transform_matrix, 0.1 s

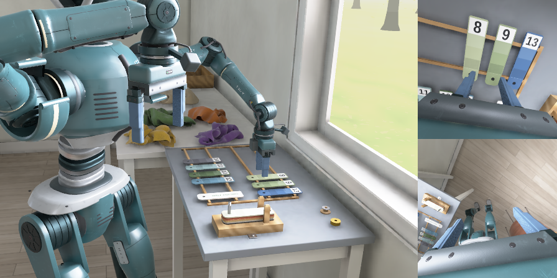R 376 -179 412, 0 0 -100, 0 -100 0, 110. L 280 516 59, 1 0 -100, 70 -72 1, 52. Base. Camera 869 -810 668, -49 81 -33, 85 53 3
right matrix: 1.000 0.000 0.001 0.376 0.000 -1.000 0.001 -0.179 0.001 -0.001 -1.000 0.412; gripper: 0.110
left matrix: 0.715 0.699 0.013 0.280 0.699 -0.715 0.001 0.516 0.010 0.008 -1.000 0.059; gripper: 0.052
base: 0.000 0.000 0.000

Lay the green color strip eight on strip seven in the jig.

right matrix: 1.000 0.000 0.000 0.376 0.000 -1.000 0.001 -0.179 0.000 -0.001 -1.000 0.412
left matrix: 0.714 0.700 0.008 0.270 0.700 -0.714 0.005 0.553 0.009 0.002 -1.000 0.043
